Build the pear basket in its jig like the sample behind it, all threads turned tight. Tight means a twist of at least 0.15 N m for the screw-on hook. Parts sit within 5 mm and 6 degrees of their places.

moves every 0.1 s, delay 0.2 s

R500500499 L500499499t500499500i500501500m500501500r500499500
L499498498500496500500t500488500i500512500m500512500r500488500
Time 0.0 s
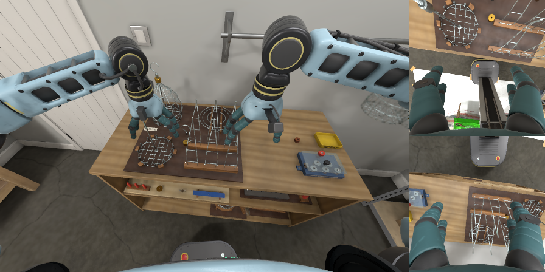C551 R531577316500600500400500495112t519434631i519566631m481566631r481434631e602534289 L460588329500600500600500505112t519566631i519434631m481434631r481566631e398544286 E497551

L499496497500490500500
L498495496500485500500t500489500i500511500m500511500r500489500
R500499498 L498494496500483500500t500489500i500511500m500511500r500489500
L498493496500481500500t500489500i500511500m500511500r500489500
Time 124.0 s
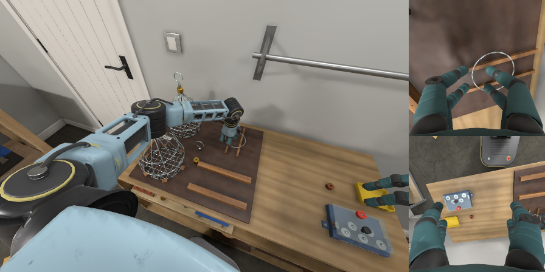C550 R600578269500600500413500549112t519434631i519566631m481566631r481434631e620541198 L531647369509599513555484582027t519522631i519478631m481479631r481521631e460573328 E530550

hold
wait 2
L499504500501499500500
L499509501
L499518502
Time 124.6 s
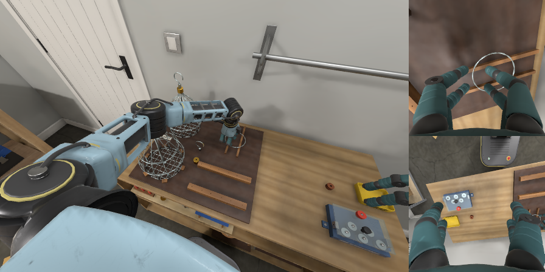C550 R600578269500600500413500549112t519434631i519566631m481566631r481434631e620541198 L530648369509599513555484582027t519522631i519478631m481479631r481521631e459573328 E530550

L499524503
L500524502
L500519502
L500510500
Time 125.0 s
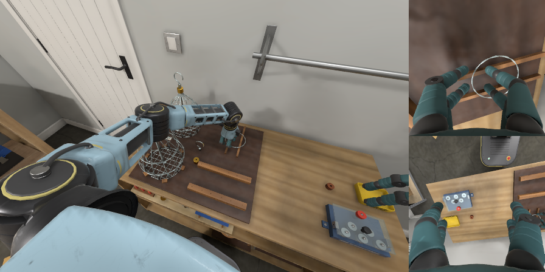C550 R600578269500600500413500549112t519434631i519566631m481566631r481434631e620541198 L530656370509599513555484582027t519522631i519478631m481479631r481521631e462576326 E530550

L499504500
hold
Lt500494500i500505500m500505500r500495500
hold
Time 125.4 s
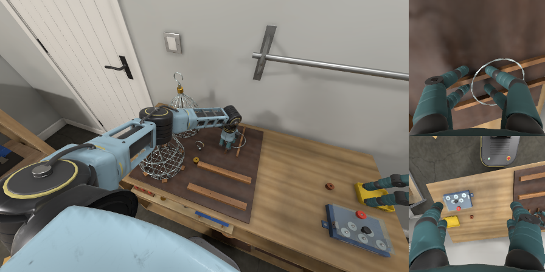C550 R600578269500600500413500549112t519434631i519566631m481566631r481434631e620541198 L531657371509599514555484582027t519522631i519479631m481479631r481521631e464578326 E530550

Lr500495500
Lt500494500i500505500m500505500r500495500
Lt500494500i500505500m500505500r500495500
Lt500494500r500495500
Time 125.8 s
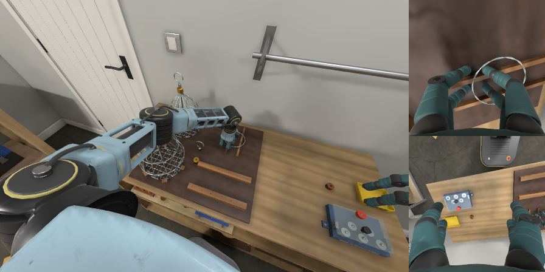C550 R600578269500600500413500549112t519434631i519566631m481566631r481434631e620541198 L531657371509599514555484582014t519514631i519484631m481485631r481515631e464578325 E530550

Lt500494500i500505500m500505500r500495500
Lt500494500i500505500m500505500r500495500
Lt500494500i500505500m500505500r500495500
Li500505500m500505500r500495500
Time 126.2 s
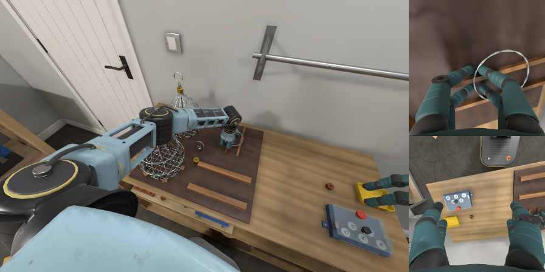C550 R600578269500600500413500549112t519434631i519566631m481566631r481434631e620541198 L531657371509599514555484582002t519507632i519489631m481490631r481510631e464578325 E530550

Lt500499499i500499500m500505500r500495500
Lt500496498i500505498m500504498r500496498
Lt500493496i500510495m500509495r500491495
Lt500491496i500515493m500513493r500487493
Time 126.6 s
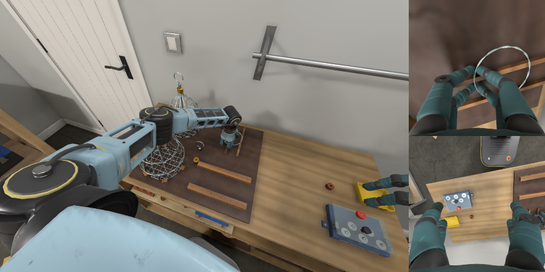C550 R600578269500600500413500549112t519434631i519566631m481566631r481434631e620541198 L531657371509599514555484582000t519505631i519490631m481492631r481508631e464578325 E530550

Lt500492496
hold
Li500512495
hold
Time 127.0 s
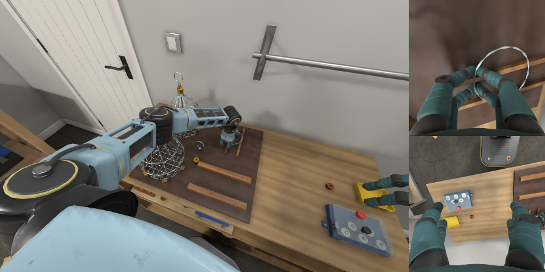C550 R600578269500600500413500549112t519434631i519566631m481566631r481434631e620541198 L531657371509599514555484582000t519503630i519492630m481496629r481504629e464578325 E530550

hold
hold
Lt500497499i500506498m500502499r500498499
Lt500499500i500503499m500499500r500501500
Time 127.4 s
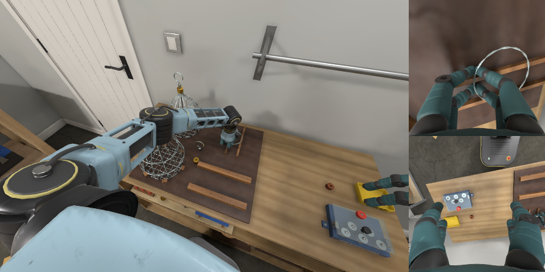C550 R600578269500600500413500549112t519434631i519566631m481566631r481434631e620541198 L531657371509599514555484582000t519503630i519492631m481496629r481504629e464578325 E530550

L499498499
L500495500503499498500t500498499i500503498m500500499r500500499
L500490501506499496500m500500499r500500499
L501483503510500493500
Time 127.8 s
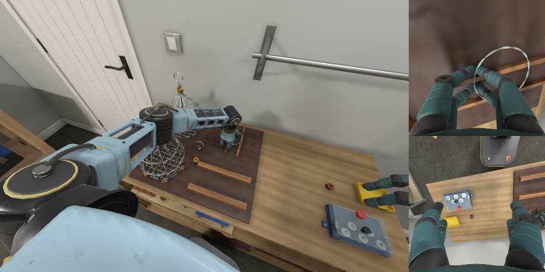C550 R600578269500600500413500549112t519434631i519566631m481566631r481434631e620541198 L531657371510598515554482582000t519504631i519491631m481493630r481507630e463577325 E530550

L502476505512500491500
L506467510516500489500m500502500r500498500
L508458513520500487500
L507447511522500485500t500499499
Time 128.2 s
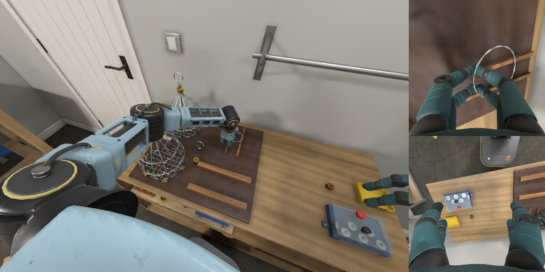C550 R600578269500600500413500549112t519434631i519566631m481566631r481434631e620541198 L533648374519593530551464578000t519504631i519491631m481493630r481507630e455575328 E530550

L503439504522502485500
L495435495518506487500
L487436487514511490500t500496498i500506497m500507497r500493497e455477501
L478440478507518496500t500494497i500509496m500510495r500490495
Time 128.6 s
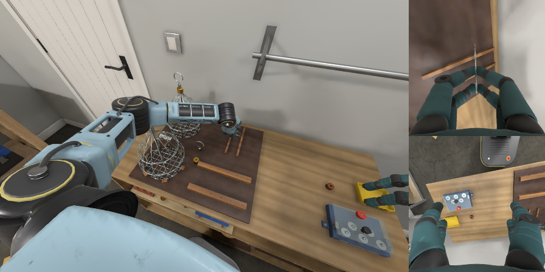C550 R600578269500600500413500549112t519434631i519566631m481566631r481434631e620541198 L534628375535579550546439565000t519503630i519494629m481494630r481506630e443570329 E530550

L472444472502524501500
L468448467499528504500i500510496
L467451465497530505500
L465454462497531506500t500493497m500510496r500490496
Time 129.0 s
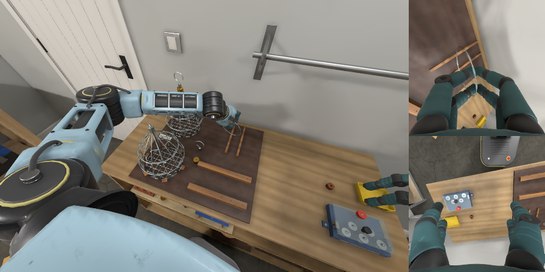C550 R600577269500600500413500549112t519434631i519566631m481566631r481434631e620541198 L527611368546577544558436551000t519503630i519493630m481495629r481505629e427560327 E530550

L464457461496533506500t500494498
L463462460496534507500i500511495
L462468460496535506500
L458474461496534506500
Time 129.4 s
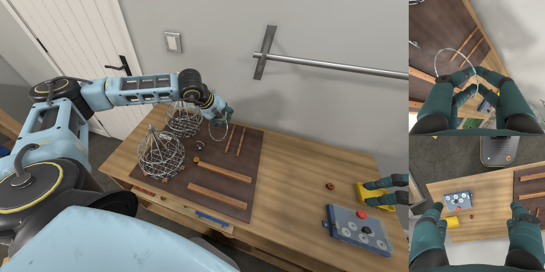C550 R600577269500600500413500549112t519434631i519566631m481566631r481434631e621541198 L514595353553582521579443524000t519504631i519493630m481494630r481506630e412553321 E530550

L451479465496532506500
L443483473497526505500
L437487481497520504500
L433492491498513502500i500511495
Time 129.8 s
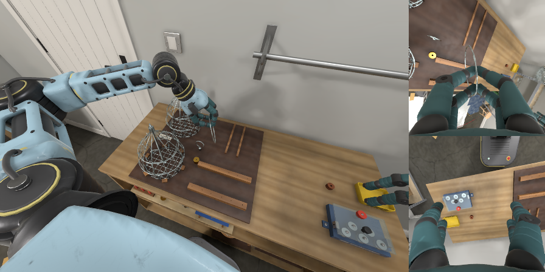C550 R600577269500600500413500549112t519434631i519566631m481566631r481434631e621541198 L497588342551586501586449498000t519503631i519494630m481496630r481504630e401551312 E530550

L432496498m500510495r500490495
L431498503499504501500t500492496
L430500506e477498457
L430502507
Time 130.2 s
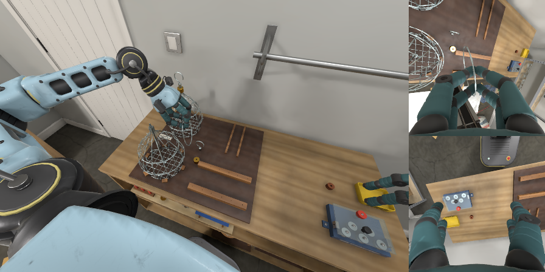C550 R600577270500600500413500549112t519434631i519566631m481566631r481434631e621541198 L478587341550586496586449491000t519502630i519495630m481496630r481504630e390548296 E530550

L431506507499500499500
L435512506498500491500
L441519505498500484500
L452525504498500480500
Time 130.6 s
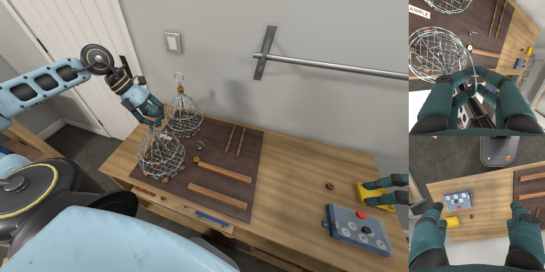C550 R600577270500600500413500549112t519434631i519566631m481566631r481434631e621541198 L455589343552585495585447491000t519502630i519494630m481496630r481505630e384548282 E530550

L463528503498500482500e497508486
L476529502498500487500
L486528501499500491500
L492527500500500495500
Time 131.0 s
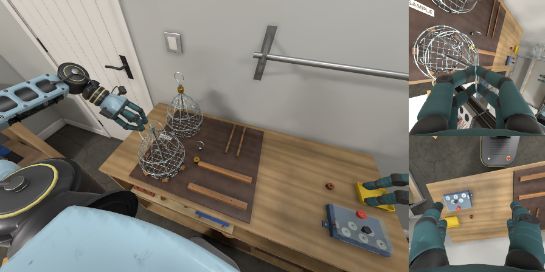C550 R601576270500600500413500549112t519434631i519566631m481566631r481434631e621540198 L441598345570571492570429493000t519503630i519493630m481496630r481505630e383549275 E530550

L495526499500500496500
L497524498
L499520499
L500512499t500499499i500506497m500504498r500494497
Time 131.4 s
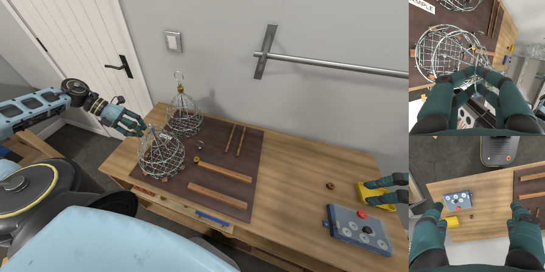C550 R600576270500600500413500549112t519434631i519566631m481566631r481434631e621541198 L439606345574567492567426493000t519502630i519493630m481495630r481506631e383550277 E530550

Lt500507500i500498499m500494501r500505500
Lt500511501i500493501m500489502r500510501
Lt500510500i500493500m500489501r500511501
Li500494501m500492501
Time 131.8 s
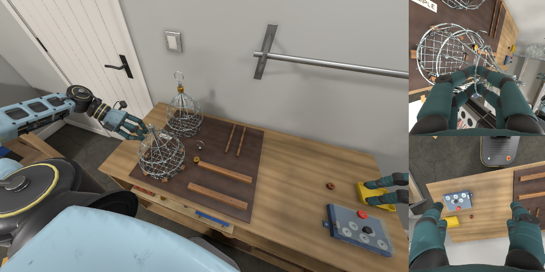C550 R600576270500600500413500549112t519434631i519566631m481566631r481434631e621541198 L439609345574567492567426493004t519510631i519490631m481490630r481510630e383550277 E530550

Lt500503500
Lr500501500
L499500499
Lm500501500r500499500
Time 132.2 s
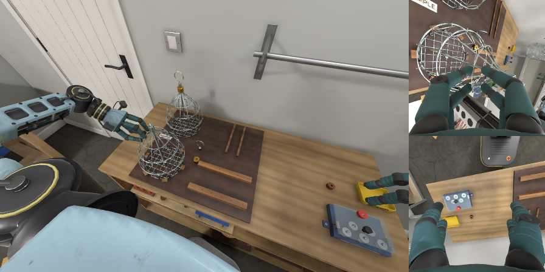C550 R601576270500600500413500549112t519434631i519566631m481566631r481434631e621541198 L439609345574567492567426493013t519515631i519486631m481485631r481515631e383550277 E530550

L498501499t500499500
L496501499
L495502500
L493502500
L493502500
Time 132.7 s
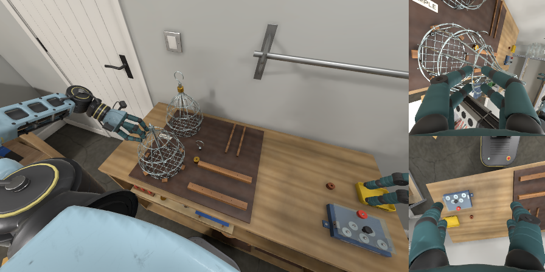C550 R600576270500600500413500549112t519434631i519566631m481566631r481434631e621541198 L438610345574567492567426493013t519514631i519485631m481486631r481515631e383550277 E530550

L492501499
L493500499
hold
hold
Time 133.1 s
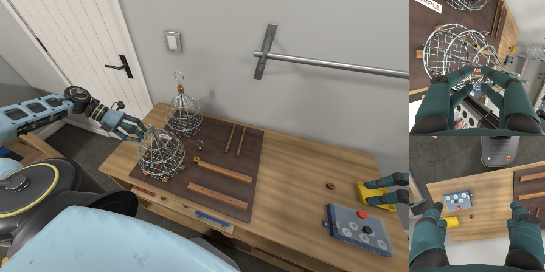C550 R600576270500600500413500549112t519434631i519566631m481566631r481434631e621541198 L436610345574567492567426493012t519514631i519485631m481486631r481514631e383550277 E530550

hold
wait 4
L501499498
hold
hold
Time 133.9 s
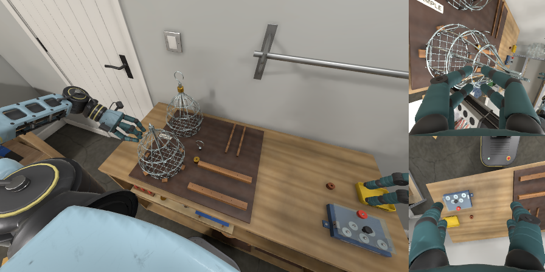C550 R600576270500600500413500549112t519434631i519566631m481566631r481434631e621541198 L435610345574567492567426493012t519514631i519485631m481486631r481514631e383550277 E530550

hold
L492496501
L485490503501502501500
L482475508502507509500
L488460510504512517500
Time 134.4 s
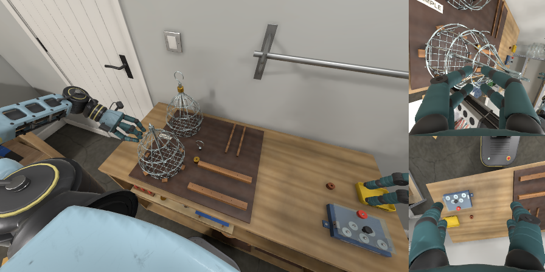C550 R600576270500600500413500549112t519434631i519566631m481566631r481434631e621541198 L434610345574567492567426493012t519514631i519485631m481486631r481514631e383550277 E530550

L508446507505514524500e503495516
L530439500506512527500t500507500i500494500m500494500r500506500e506495519
L551442492506505527500t500513500i500487500m500487500r500513500e506497521
L564451486505498524500
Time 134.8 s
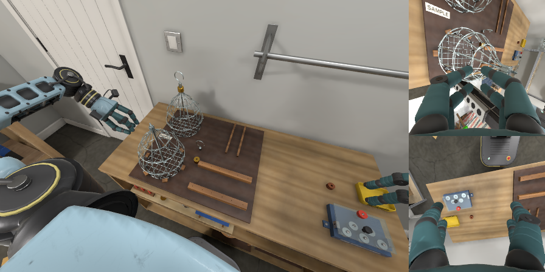C550 R601577270500600500413500549112t519434631i519566631m481566631r481434631e621541198 L433595348555583486580444479014t519515631i519485631m481485631r481515631e385549281 E530550

L573468486505486521500t500508500m500491500
L575484489504476518500
L572501493504467516500
L566514496504463513500
